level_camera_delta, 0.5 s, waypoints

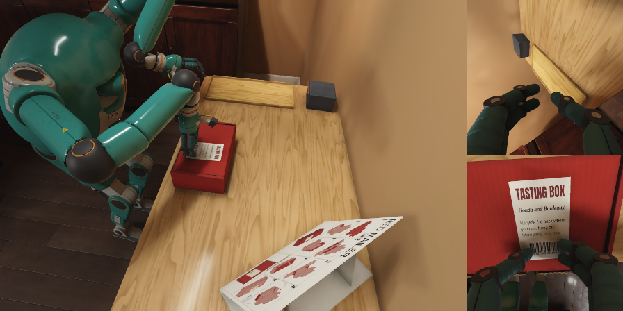R -116 625 614, 0 100 0, -14 0 -99, 36, tips 0 -27 145, 12 27 146, -12 26 147. L -115 527 882, 75 53 40, -57 82 -2, 15, tips 0 17 146, 12 -16 147, -12 -16 146. Base. Camera 1499, 2 73 68, 100 -3 0

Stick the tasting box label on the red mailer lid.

R499475497501500499501t500499500i500498501m500499500 L500500501t500500500i500500500m500500501
